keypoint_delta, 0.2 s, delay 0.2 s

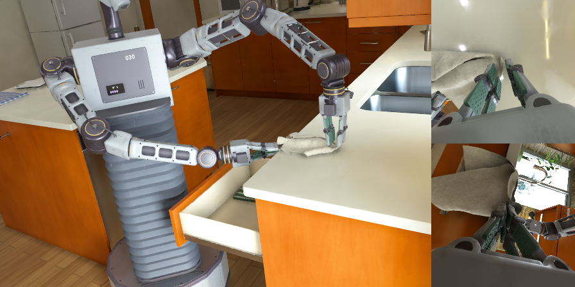R 109 635 1368, 100 1 0, 1 -100 -1, 2. L 304 582 1273, 0 100 0, 83 0 -56, 21. Camera 1546, -6 39 92, 99 14 0

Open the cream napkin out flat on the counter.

R481449498498514499500523499 L508457557493499479484499485
